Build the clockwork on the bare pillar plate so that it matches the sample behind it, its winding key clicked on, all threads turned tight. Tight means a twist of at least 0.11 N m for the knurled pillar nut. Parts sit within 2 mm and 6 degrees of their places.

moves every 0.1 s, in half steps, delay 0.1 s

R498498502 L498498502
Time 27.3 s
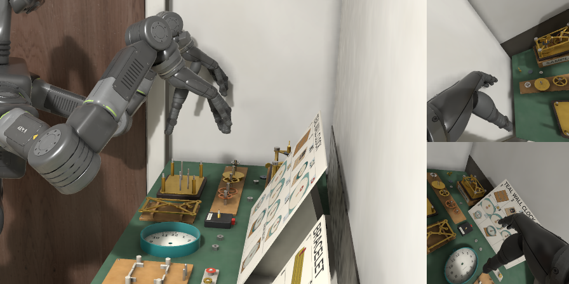C517 R492590580500600500595500531096t515488623i521606624m504606625r487607622l472604602e437588519 L494599706500600500405500469096t515512623i521394624m504394625r487393622l472396602e432614685

B500498499
B499492495
B499484490
B498476484
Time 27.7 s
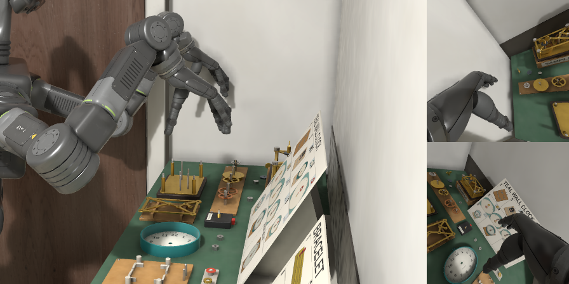C517 R492590576500600500595500530096t515488623i521606624m504606625r487607622l472604602e436588514 L496599702500600500405500470096t515512623i521394624m504394625r487393622l472396602e433614681

R498498494 B497468479
B497461475
B496454471
B495450468
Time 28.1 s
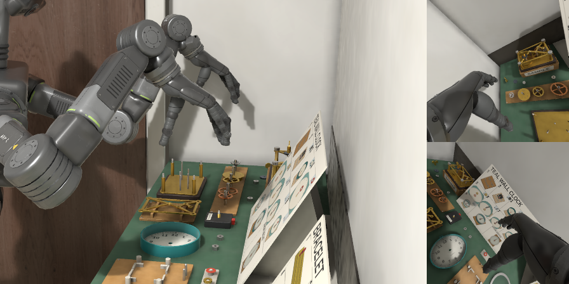C517 R491590551500600500597500523096t515488623i521606624m504606625r487607622l472604602e430588494 L504599676500600500403500477096t515512623i521394624m504394625r487393622l472396602e440614660

B495445464
B495442462
B494439460
B493438460
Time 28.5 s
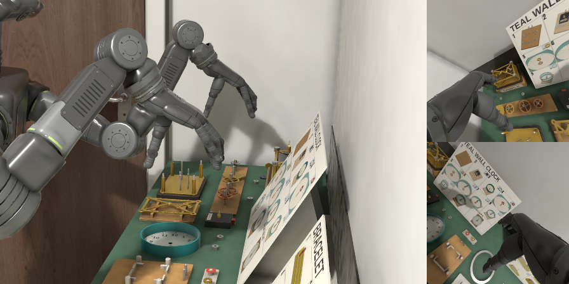C517 R486590513500600500599500512096t515488623i521606624m504606625r487607622l472604602e419588463 L513599636500600500401500488096t515512623i521394624m504394625r487393622l472396602e447614628

B493438460
B494440461
B495442462
B495444464
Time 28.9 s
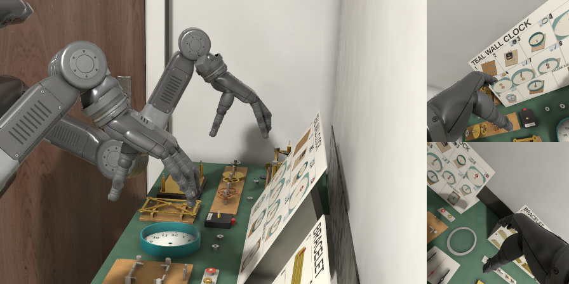C517 R477590478500600500600500502096t515488623i521606624m504606625r487607622l472604602e408588440 L516599598500600500400500498096t515512623i521394624m504394625r487393622l472396602e450614601

B495448466
B495453469
B496459473
B497465478
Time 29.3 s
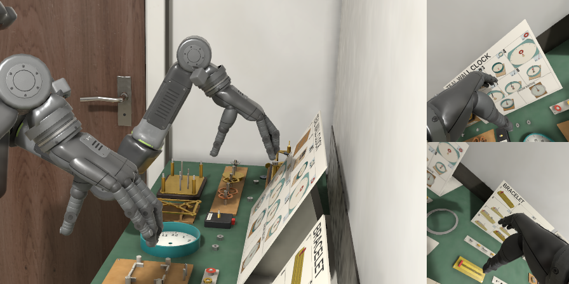C517 R465590444500600500600500491096t515488623i521606624m504606625r487607622l472604602e390588409 L516599559500600501400500509096t515512623i521394624m504394625r487393622l472396602e451614565

B498473482
B499481487
B499489493
hold
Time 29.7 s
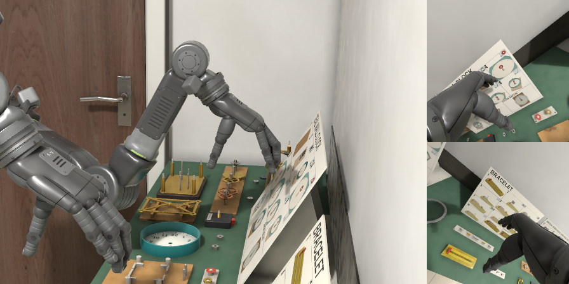C517 R459590431500600500599500487096t515488623i521606624m504606625r487607622l472604602e383588400 L515599544500600500401500513096t515512623i521394624m504394625r487393622l472396602e450614553

hold
hold
hold
hold
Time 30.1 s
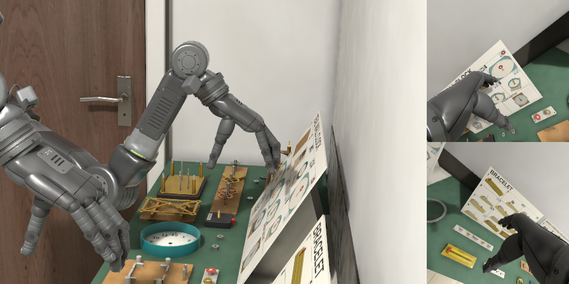C517 R459590432500600500599500487096t515488623i521606624m504606625r487607622l472604602e383588400 L515599545500600500401500512096t515512623i521394624m504394625r487393622l472396602e450614552

hold
hold
hold
hold
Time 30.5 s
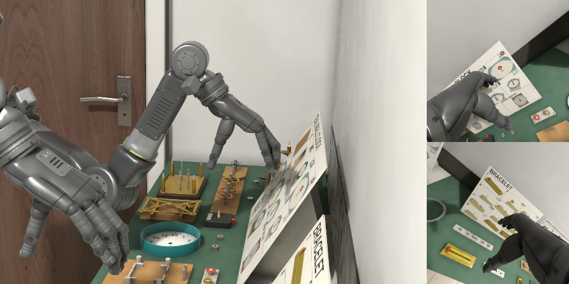C517 R459590431500600500599500487096t515488623i521606624m504606625r487607622l472604602e383588400 L515599544500600500401500512096t515512623i521394624m504394625r487393622l472396602e450614552

R498492502 L498492502
R496480502e498488502 L496478502e498482504
R496464502e498476502 L496464502e494466506
R494450504500500498500e498464504 L496450504500500498500e491452509
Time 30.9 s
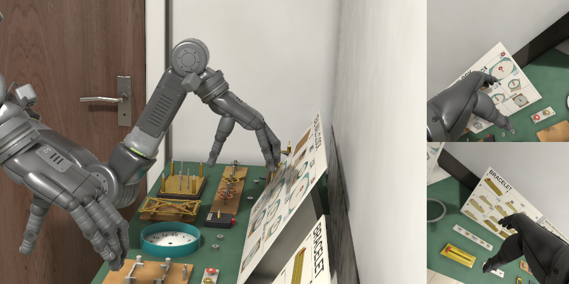C517 R459587431500600500599500488096t515488623i521606624m504606625r487607622l472604602e383586400 L515595544500600500401500512096t515512623i521394624m504394625r487393622l472396602e450611553

R496444504e504460506 L496446504e491446507
R498442504e506456506 L498442502e493440508
R500448502e502456504 L498448502e491444507
R500454502e496456504 L500454502e489448507
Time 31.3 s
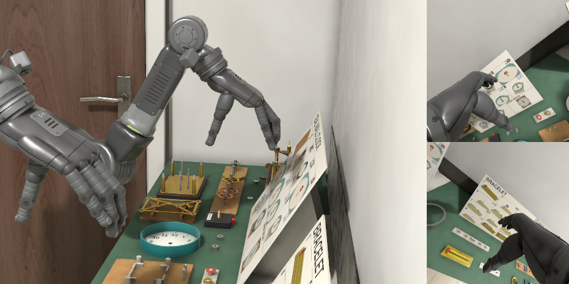C517 R459576432501600500599499487096t515488623i521606624m504606625r487607622l472604602e384578401 L515584544500600500401500513096t515512623i521394624m504394625r487393622l472396602e448600555

R500450502e496452504 L500452502e490446505
R498450504e496452504 L498452502e492448505
R498452502e498454504 L498452504e494450506
R500456502e496456502 L498456502e494452504
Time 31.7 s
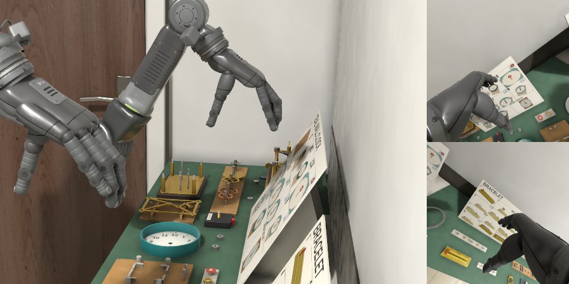C517 R459567431501600500599499488096t515488623i521606624m504606625r487607622l472604602e384569402 L515575544500600501401500512096t515512623i521394624m504394625r487393622l472396602e447589556

R500456502e498456502 L500456502e494452504
R500454504e498456502 L500458502e494454504
R498454504e498456502 L500456504e496452504
R498456504e498458502 L498458504e496456504
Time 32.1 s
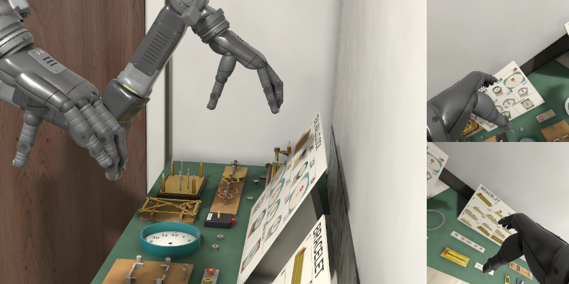C517 R459560431501600500599500488096t515488623i521606624m504606625r487607622l472604602e383562402 L515568544500600500401500513096t515512623i521394624m504394625r487393622l472396602e446582557

R498458502e498458502 L498458504e496456504
R500456502e500456502 L498456502e498454504
R500456502e498456502 L500456502e498454504
R500462502e496458500 L500462502e498460504
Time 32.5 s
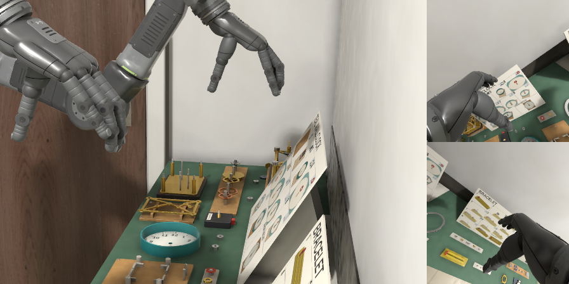C517 R459552431500600500599500487096t515488623i521606624m504606625r487607622l472604602e383554403 L515560544500600500401500512096t515512623i521394624m504394625r487393622l472396602e445574557

R498470502e492462499 L498472502e496468504
R498482504e494478500 L498484502e498482504
R498492504500500500500
L498500504500500502500
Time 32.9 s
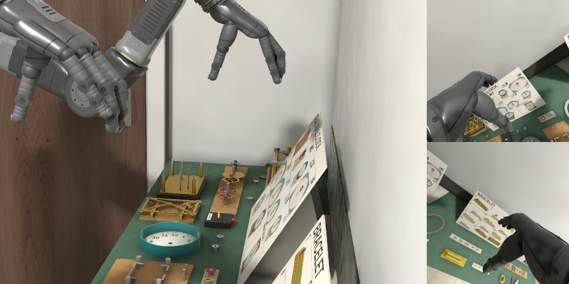C517 R460547432501600500599500488096t515488623i521606624m504606625r487607622l472604602e382547403 L515555544500600500401500512096t515512623i521394624m504394625r487393622l472396602e445567558

hold
hold
hold
L498498504
L499504508498500500500
